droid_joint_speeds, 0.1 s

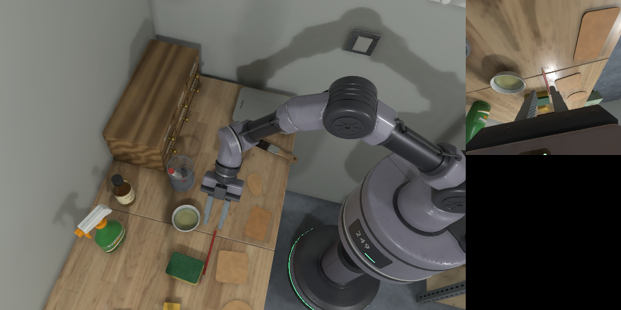R joints 47 57 84 36 60 35, 515 -282 75, 46 41 -79, -68 73 -2, 32. Torso joints 220. Camera 699 5 1069, -30 -39 -87, -85 52 6

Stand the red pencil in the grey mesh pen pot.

[-0.12, 0.31, -0.17, 0.02, -0.13, 0.02, 0.71, 0.000]
